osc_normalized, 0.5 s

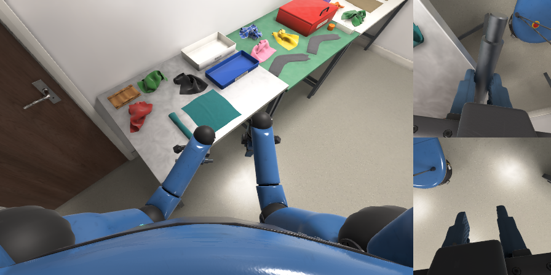R 469 -191 102, 0 0 -100, 100 -6 0, 40. L 418 54 96, 0 21 -98, -100 0 0, 22. Base. Head 0 60. Camera 95 1 865, 50 0 -87, 0 -100 0

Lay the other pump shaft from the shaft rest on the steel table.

[0.000, 0.000, 0.000, 0.000, 0.000, 0.000, 0.15, 0.000, 0.000, 0.000, 0.000, 0.000, 0.000, 1.00, 0.571, -0.693, 0.300, 0.000, 0.000]
